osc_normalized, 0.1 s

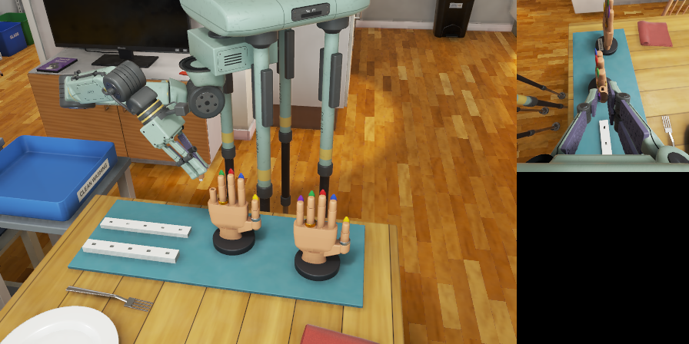R 397 374 1033, -43 44 -79, 72 70 0, 16. Base. Camera 683 1257 1622, -37 -74 -55, -88 47 -3

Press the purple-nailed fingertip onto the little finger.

[-0.002, 0.001, -0.015, 0.000, 0.000, 0.000, 1.00, 0.000, 0.000, 0.000]
